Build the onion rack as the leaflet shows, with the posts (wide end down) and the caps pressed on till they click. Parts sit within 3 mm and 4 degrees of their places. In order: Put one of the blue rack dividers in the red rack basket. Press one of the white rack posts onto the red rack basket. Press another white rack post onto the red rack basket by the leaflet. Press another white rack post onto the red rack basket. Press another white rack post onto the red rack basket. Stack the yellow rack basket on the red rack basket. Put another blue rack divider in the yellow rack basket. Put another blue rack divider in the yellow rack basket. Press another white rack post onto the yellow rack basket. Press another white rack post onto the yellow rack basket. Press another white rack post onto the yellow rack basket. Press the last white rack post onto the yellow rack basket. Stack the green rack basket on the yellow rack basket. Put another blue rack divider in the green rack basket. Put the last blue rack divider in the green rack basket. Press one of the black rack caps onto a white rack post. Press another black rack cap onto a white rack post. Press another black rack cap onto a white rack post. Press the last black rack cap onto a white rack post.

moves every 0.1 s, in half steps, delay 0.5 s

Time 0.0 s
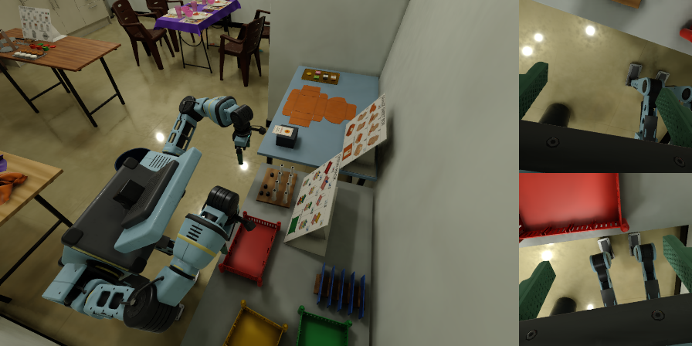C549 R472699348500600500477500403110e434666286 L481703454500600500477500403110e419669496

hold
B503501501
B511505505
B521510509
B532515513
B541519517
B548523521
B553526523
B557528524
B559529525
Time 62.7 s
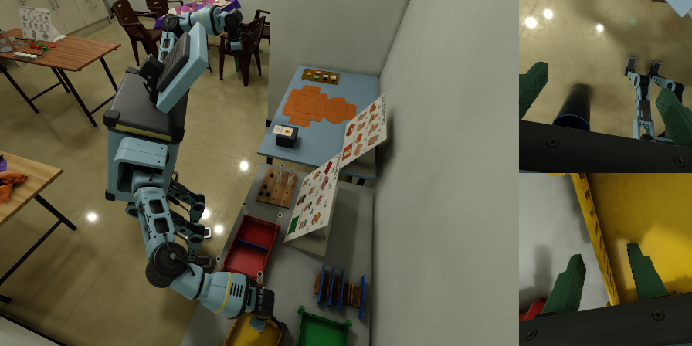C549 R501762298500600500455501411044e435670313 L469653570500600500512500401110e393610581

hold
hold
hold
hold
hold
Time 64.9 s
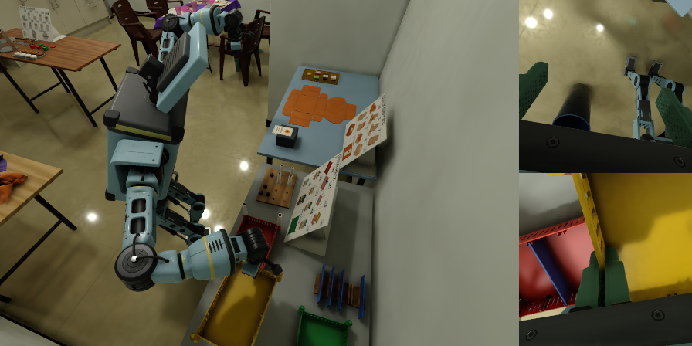C549 R494723334501600500460500408003e422660308 L469653570500600500512500401110e393610581

R480482604500494502500
R480482606
R483486603500496502500
R486498583500496502500e563502536
R489508559500496500500
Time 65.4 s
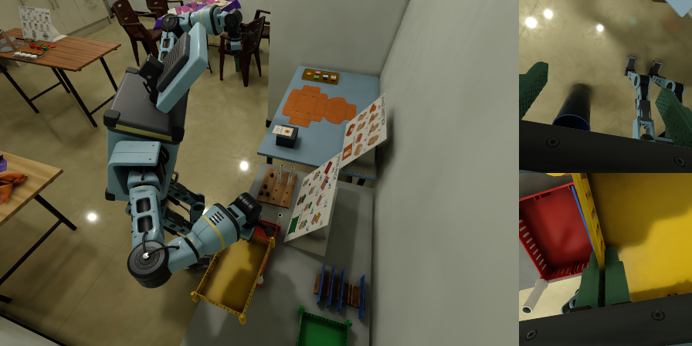C549 R488718363501600500463501407003e433661311 L469653570500600500512500401110e393610581

R493514533
R496514512
R498508500
R500502500498500502500
R500500500
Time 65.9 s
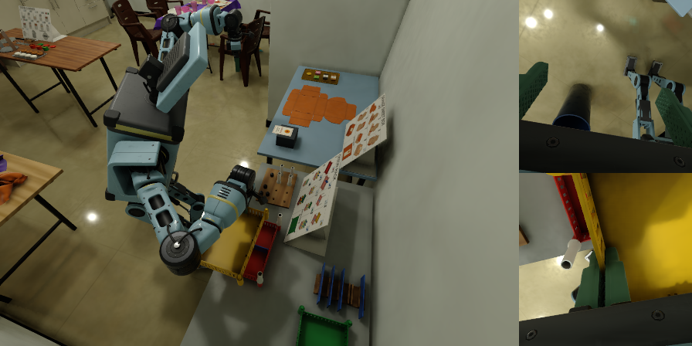C549 R483716388500600501467501406003e449662320 L469653571500600500512500401110e393610581

hold
R504500501496500501500
R531502509
R558506519
R569510523496500501500
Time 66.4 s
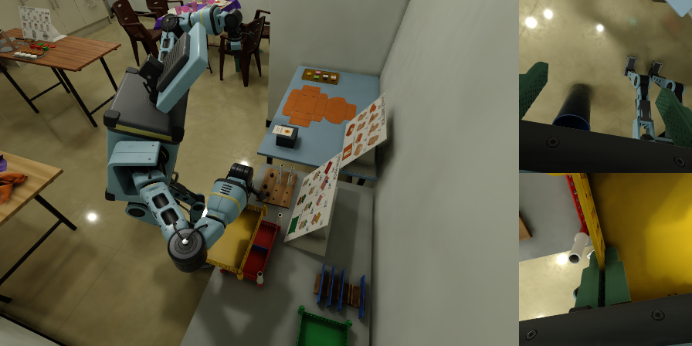C549 R482718391500600501467501406003e450663321 L469653570500600500512500401110e393610581

R565514522
R546518515496500499500
R527518508
R512516504
R504514501
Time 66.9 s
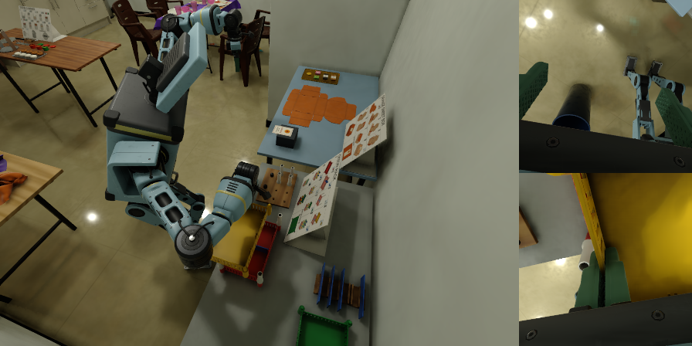C549 R491720394499600500467500405003e457665327 L469653570500600500512500401110e393610581

R500508500
hold
hold
hold
R498500500
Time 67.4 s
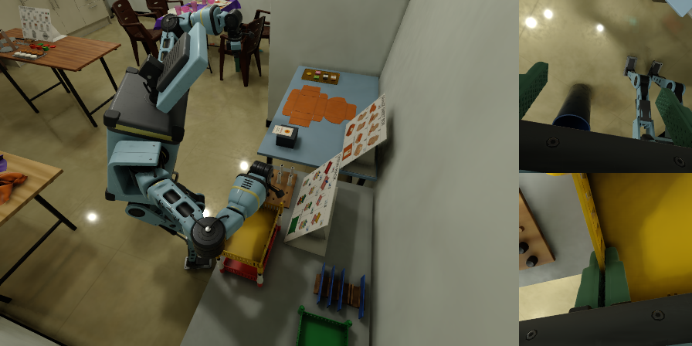C549 R500725397500600498467498406003e462667331 L469653570500600500512500401110e393610581

R498504500500500500500
R498508500
R498508498
R500510498e502494500
R500510500e502496500
R500508500
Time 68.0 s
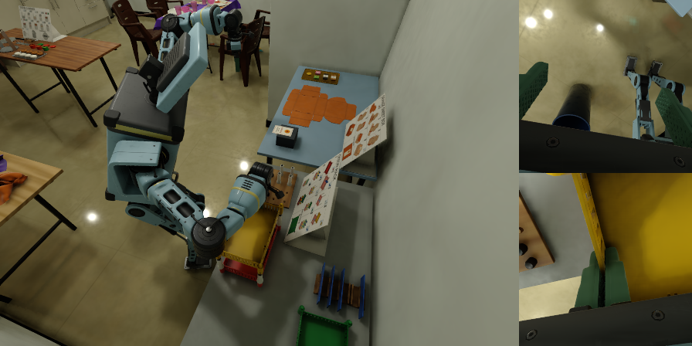C549 R500726397500600499467499406003e461667331 L469653570500600500512500401110e393610581

R498510500
R500510500
R500510500
R500510500
R498510500
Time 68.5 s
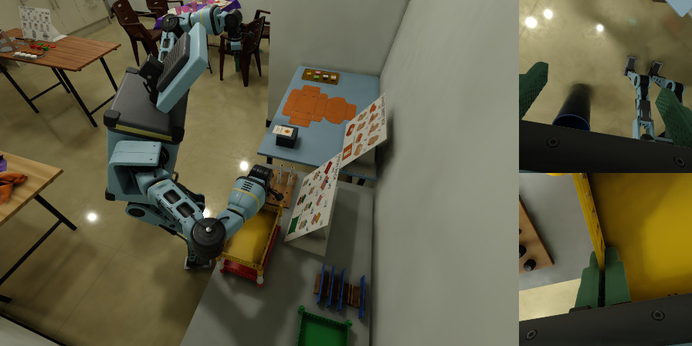C549 R500729397500600499467499406003e461668331 L469653570500600500512500401110e393610581

R500498500
hold
hold
R498500500
hold
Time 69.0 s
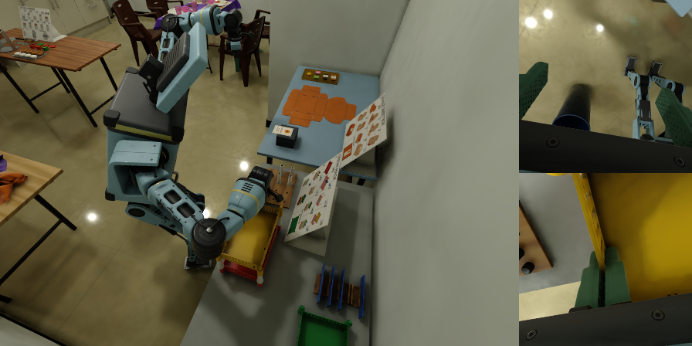C549 R500730397501600499467499406003e461669331 L468653570500600500512500401110e393610581

hold
R500500500500500500523
R498500500
hold
hold
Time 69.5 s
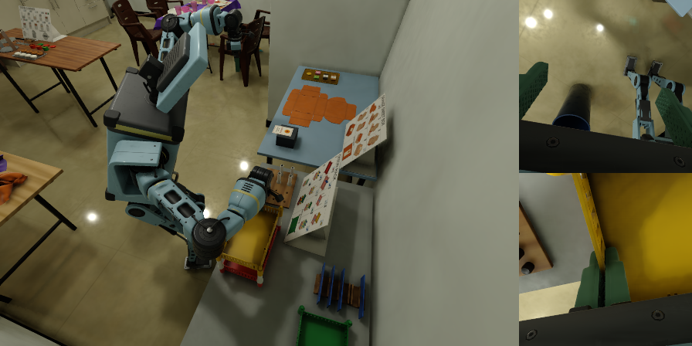C549 R500730397500600499467499406003e461669331 L469653570500600500512500401110e393610581

hold
R500476500
R500446500500500500504
R502430500
R502432500
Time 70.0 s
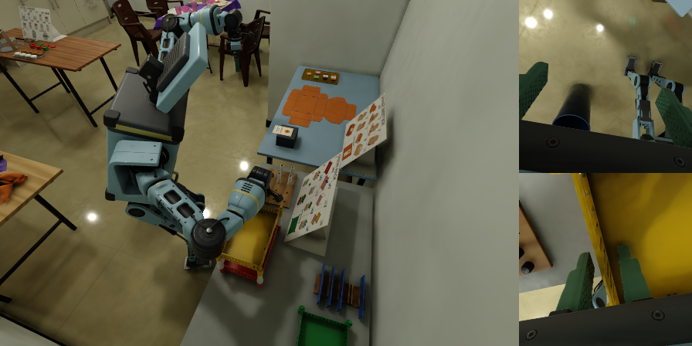C549 R500730397501600499467499406026e461669331 L469653570500600500512500401110e393610581

R500454500
R500482500
R500498500500500502500
hold
hold
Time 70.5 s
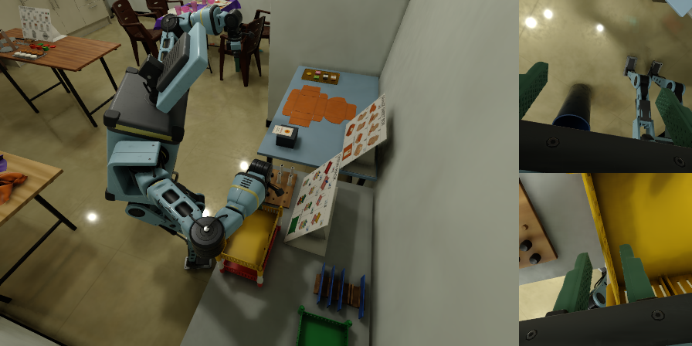C549 R500717397501600499467499406030e461664331 L469653570500600500512500401110e393610581

B500499500
B501496500
R500500498 B502493500
B502489500
B503485500
B504482500
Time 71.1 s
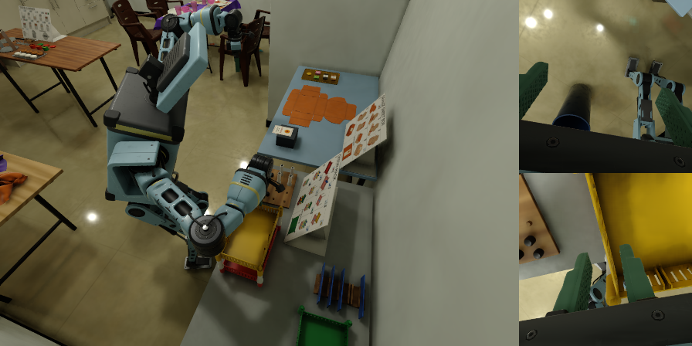C549 R500715397500600499467499406030e462663331 L469653570500600500512500401110e393610581

B504479500
B505477500
B506474500
B506471500
B506469500
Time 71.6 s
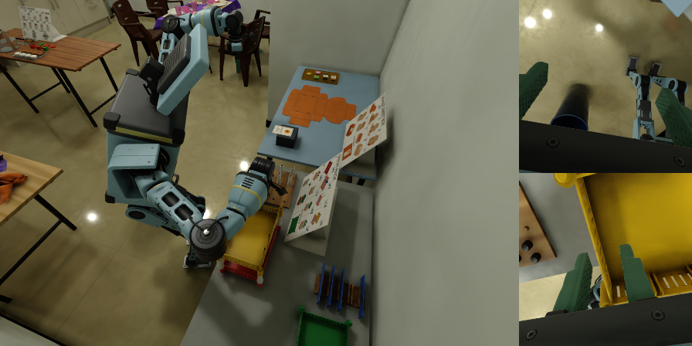C549 R501715392500600499467499406030e464663324 L470653565500600500512500401110e395610575

B507467500
B508465500
B508464500
B508463500
B508462500
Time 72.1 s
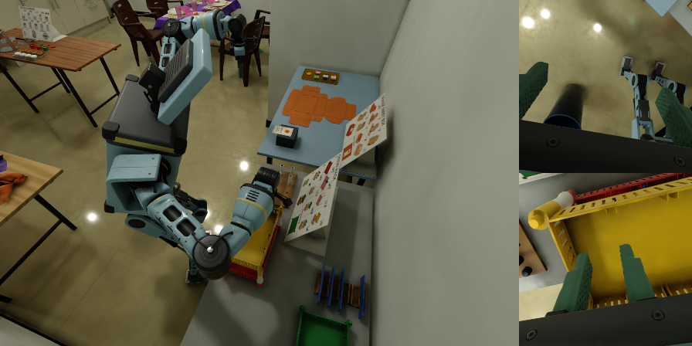C549 R506715378500600499467499406030e469663310 L475653552500600500512500401110e400610561

B508461500
B508461500
B508461500
B508462500
B508463500
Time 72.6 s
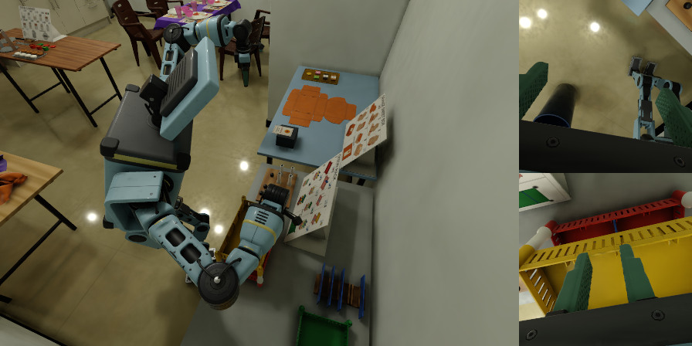C549 R513715359500600499467499406030e476663291 L482653533500600500512500401110e407610542

B508463500
B508464500
B507467500
B506469500
B506471500
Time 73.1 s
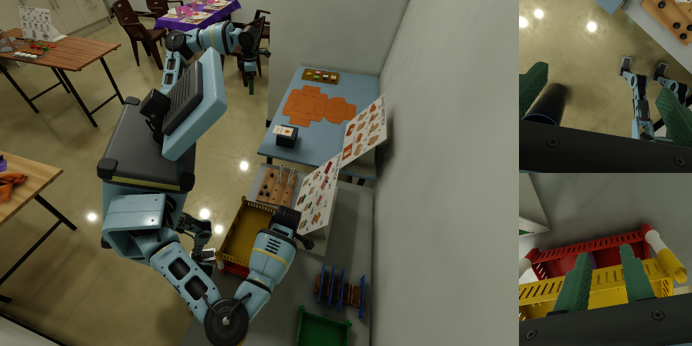C549 R520715339500600499467499406030e483663271 L489653512500600500512500401110e414610521

B506474501
B505477500
B505479500
B504482500
B503485500
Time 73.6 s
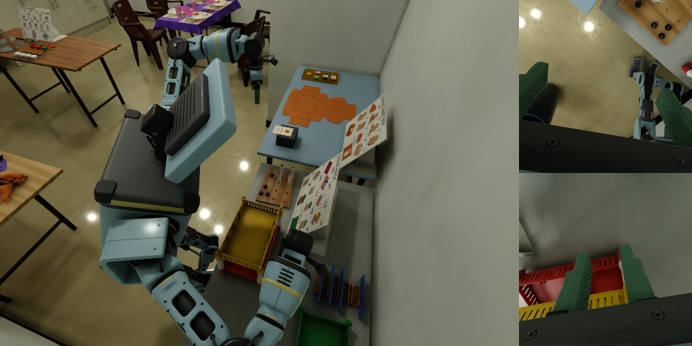C549 R526715321500600499467499406030e489663253 L495653494500600500512500401110e420610504

B502489500
B502492500
hold
hold
hold
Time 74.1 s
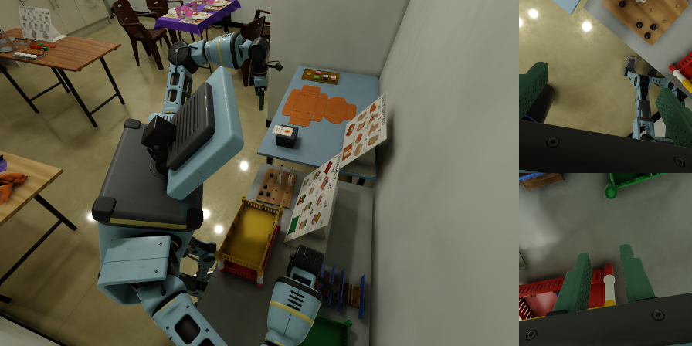C549 R530715310500600499467499405030e493663243 L499653483500600500512500401110e423610493

hold
hold
hold
R512508502500510500500
R523516506500522500500
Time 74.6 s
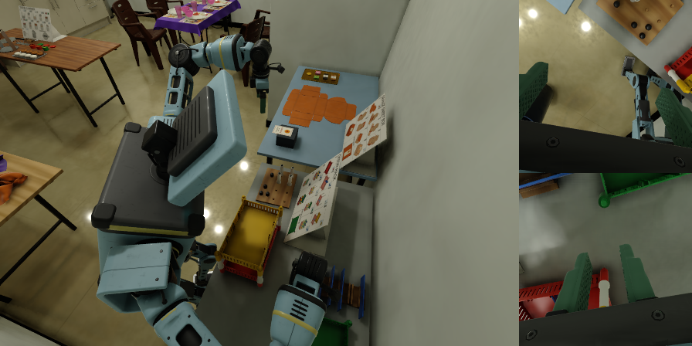C549 R531715307500600499467499406030e493663241 L500653481500600500512500401110e424610492

R531522507500530500500
R538524506500534500500
R540526506500536500500
R538528506500538500500
R537526508500536498500
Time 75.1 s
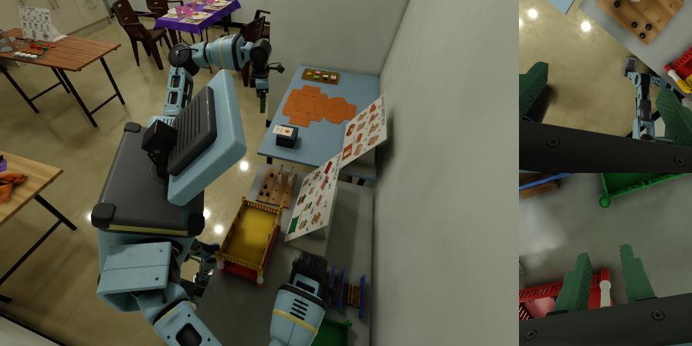C549 R533716307500600499462499407030e494664242 L500653481500600500512500401110e424610492

R539526508500536498500
R539526508500536500500
R538526506500536500500
R538524506500536498500
R537526508500536498500
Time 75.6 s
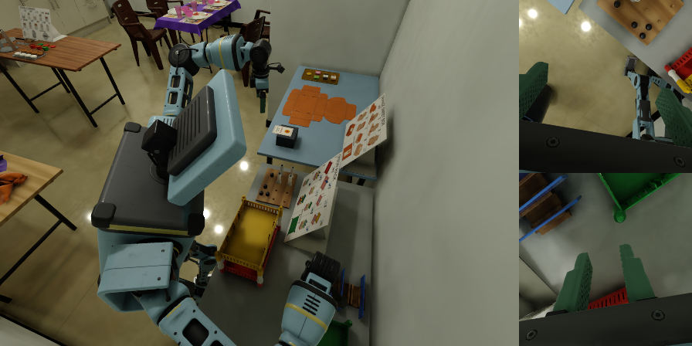C549 R543723309499600499434499425030e499667248 L500653481500600500512500401110e424610492

R539526508500536500500
R539526508500536500500
R539526508500536498500
R538526506500536498500
R538526506500536500500
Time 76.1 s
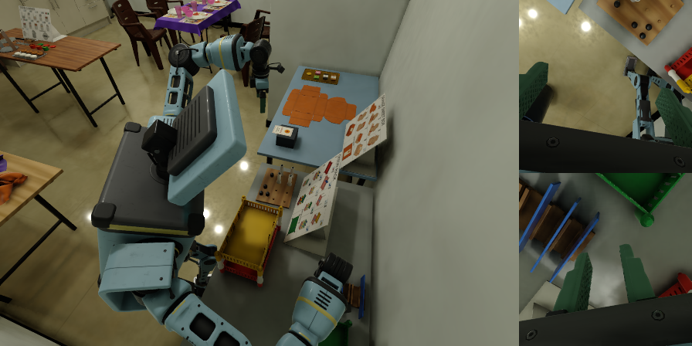C549 R554730312499600500413499452030e503671255 L500653481500600500512500401110e424610492

R539526508498536500500
R539526508498536498500
R538528506500536498500
R534530505500536498500
R531532507500536498500
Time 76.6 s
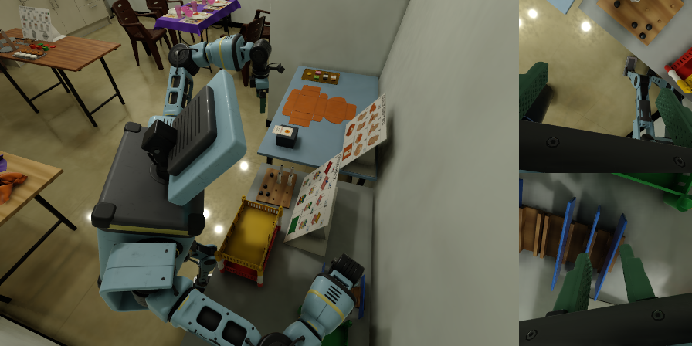C549 R564737314499600500401499484030e507675264 L500653481500600500512500401110e424610492

R525528506500530500500
R518524503500522500500
R508520501
R502518500
hold
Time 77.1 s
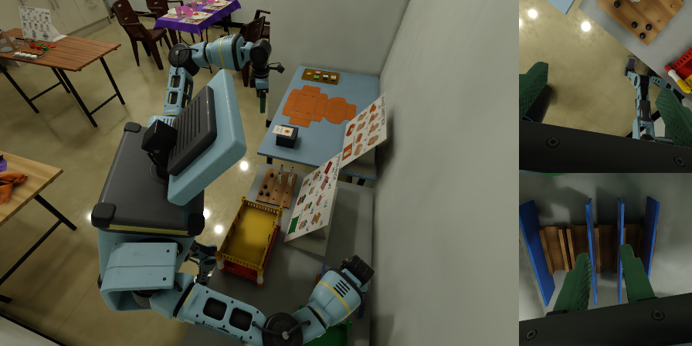C549 R574745316500600500402500519030e511679276 L500653481500600500512500401110e424610492

hold
R502500500
hold
R500500500
R500502500
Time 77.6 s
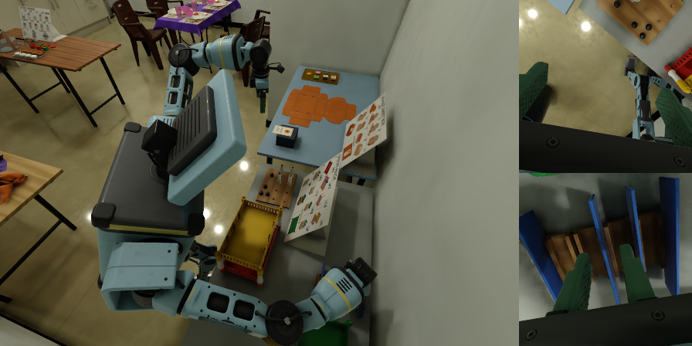C549 R577751316499600500405499531030e511681280 L500653481500600500512500401110e424610492

R502514500
R504530501500502500500
R504540501
R502542500
R500530500
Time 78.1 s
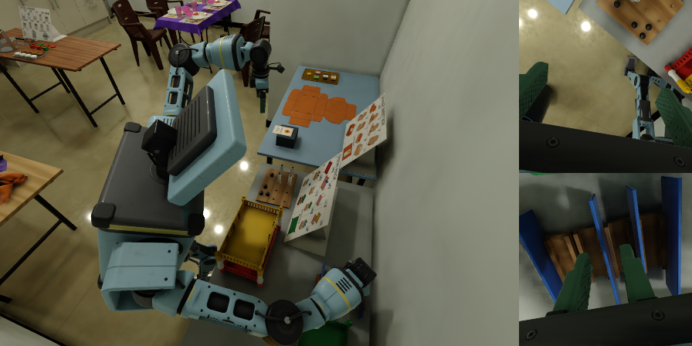C549 R578751317500600500405500531030e511681280 L500653481500600500512500401110e424610492

R500516498
R500508500
hold
hold
R500500500500500500470
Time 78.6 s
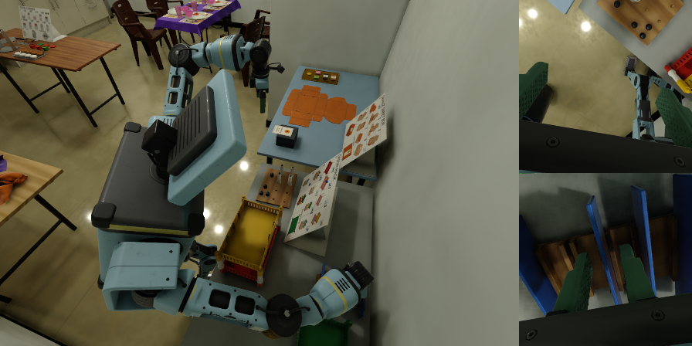C549 R578760317499600500405499532030e511685285 L500653481500600500512500401110e424610492

hold
hold
hold
hold
hold
hold
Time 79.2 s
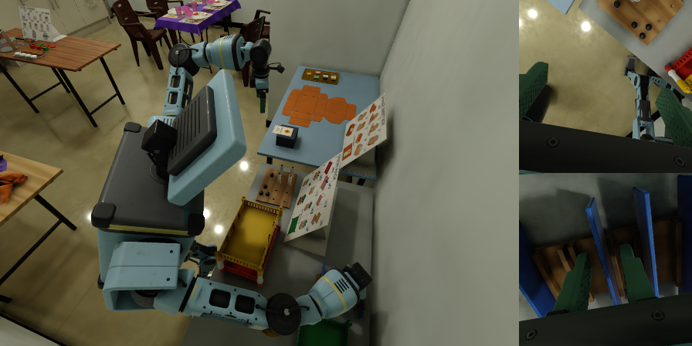C549 R578761317500600500405500532021e511686285 L500653481500600500512500401110e424610492

hold
R500468500500494500500
R500434500498486500500
R502410500498476500500
R498402502500468502500
R493394503500464502500
R483396507500462500500
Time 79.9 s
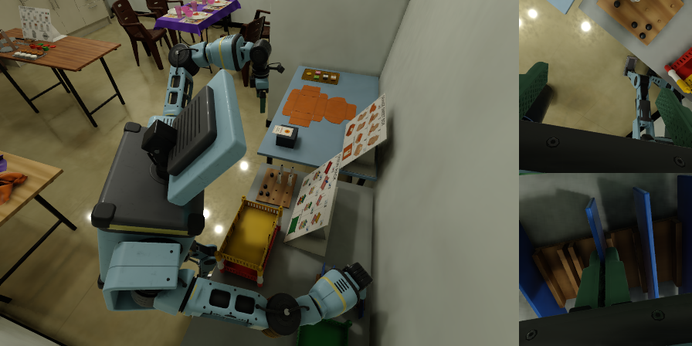C549 R578759317500600500405500530003e511685284 L500653481500600500512500401110e424610492

R468402513500462500500e497448463
R453412519498464502500
R435426529498464502500
R420442534500462502500
R409460537500462502500
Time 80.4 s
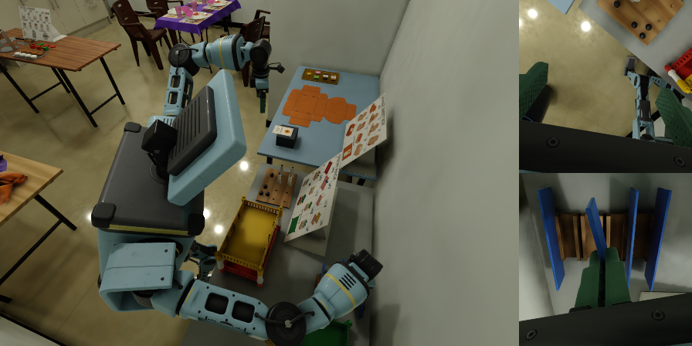C549 R576732318501600499400501501003e512672275 L500653481500600500512500401110e424610492

R405474538500464502500
R403484542500462502500
R403490542500462502500
R401494542498462502500
R401494542500462500500
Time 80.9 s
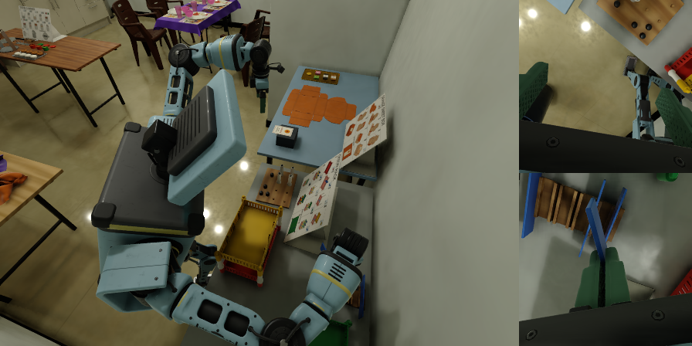C549 R558714324501600498406501466003e510663266 L500653481500600500512500401110e424610492

R400492544500464500500
R400494544500464502500e509494520
R400494544500462502500
R401492542500462500500
R401494542500462500500
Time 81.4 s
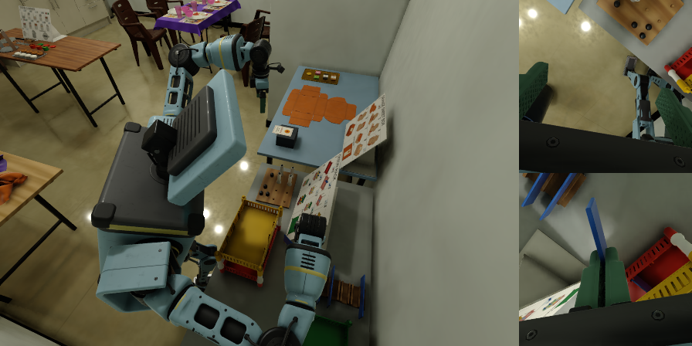C549 R531710335503600497424500435003e508663263 L500653481500600500512500401110e424610492

R405496540500464500500
R422506533500470502500
R444514524500478502500
R470520514500488500500
R487518504
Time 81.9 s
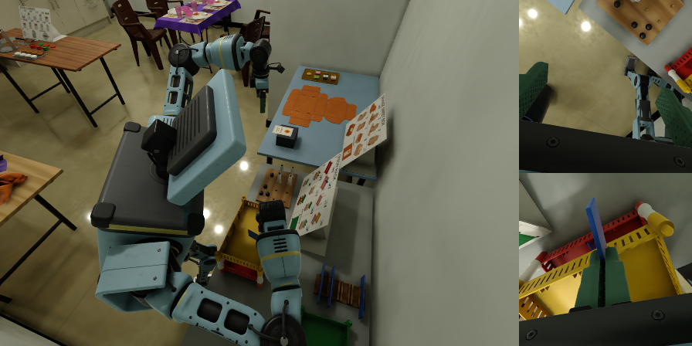C549 R504708345505600498451500413003e512662271 L500653481500600500512500401110e424610492

R496510501
R500504500
hold
hold
hold
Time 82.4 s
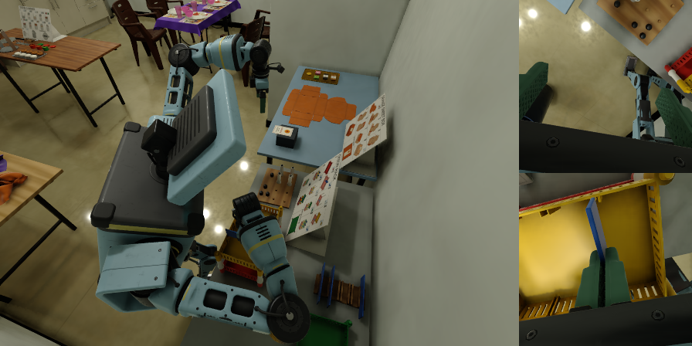C549 R491712350505600498467500406003e514665280 L500653481500600500512500401110e424610492

R502504500
R502508500
R502512500498500500500
R502512500
R498508502
R493504503
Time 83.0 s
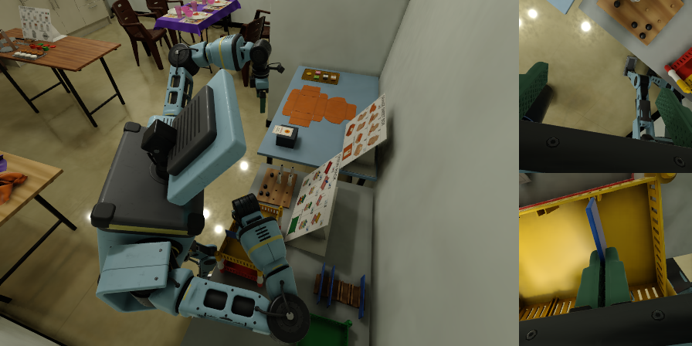C549 R491713351505600498467500406003e514665280 L500653481500600500512500401110e424610492

R496504501502500502500
R500508500503500507500
R502510500
R502512500501500504500
R502512500e499502494
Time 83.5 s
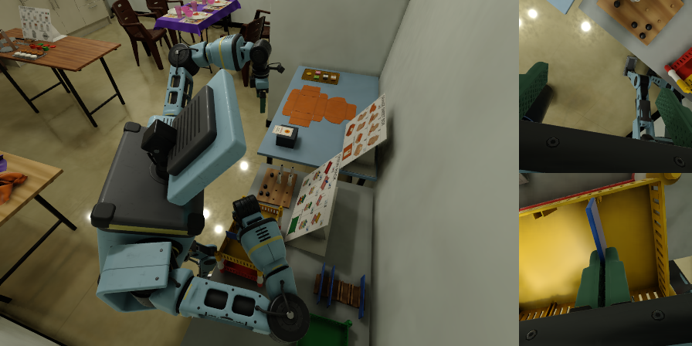C549 R491715351506600497467499406003e514667280 L500653481500600500512500401110e424610492

R502512498502500502500
R502510498502500502500
R500510500
R500510500
R500512500
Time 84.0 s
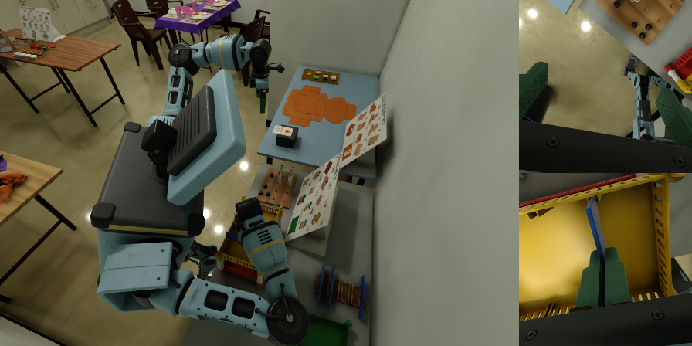C549 R491718351501600499467499406003e513668278 L500653481500600500512500401110e424610492

R500512500
R500512500
R500512500
R500512500
R500510500
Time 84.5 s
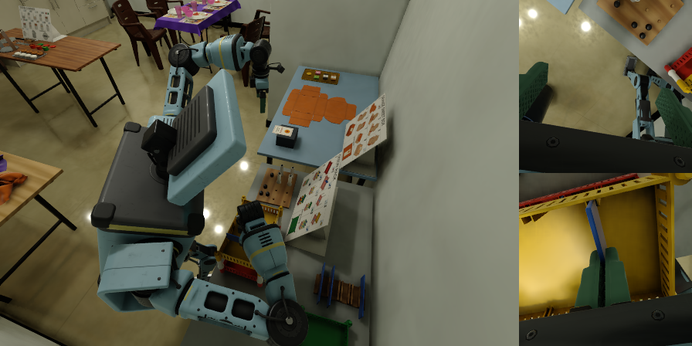C549 R491721351500600499467499406003e513670277 L500653481500600500512500401110e424610492

R500510500
R500510500
R500512500
R500512500
R500510500
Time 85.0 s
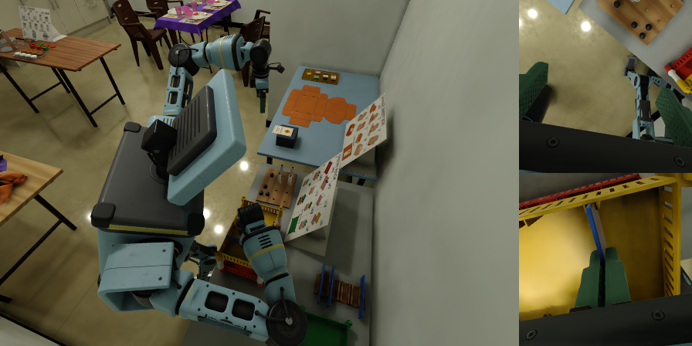C549 R491724351500600499467499406003e513672277 L500653481500600500512500401110e424610492

hold
hold
hold
hold
hold
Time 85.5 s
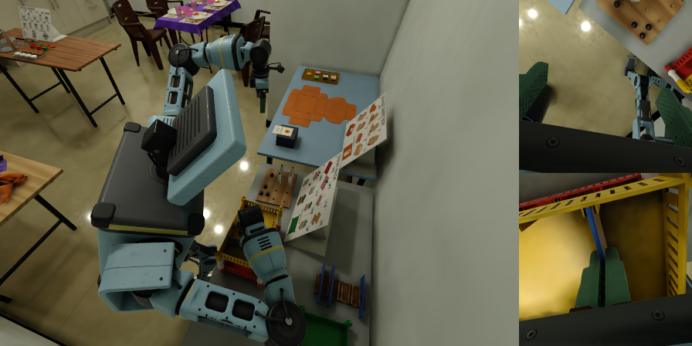C549 R491727351500600499467499406003e512674277 L500653481500600500512500401110e424610492

hold
hold
hold
R500500500500500500519
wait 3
R500492502
R500472502
R500452500500500500508
R500448500
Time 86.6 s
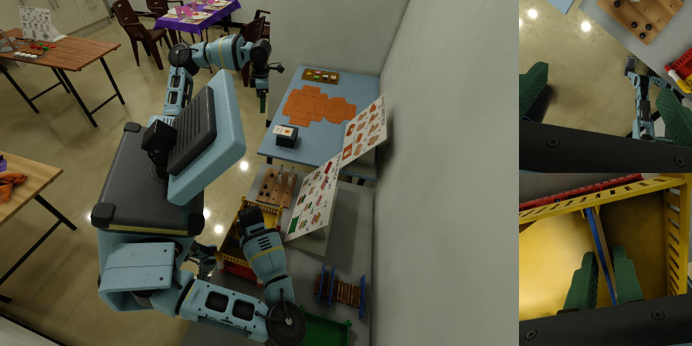C549 R491727351500600499467499406022e512674277 L500653481500600500512500401110e424610492

R500456500
R500476500
R500492500
hold
hold
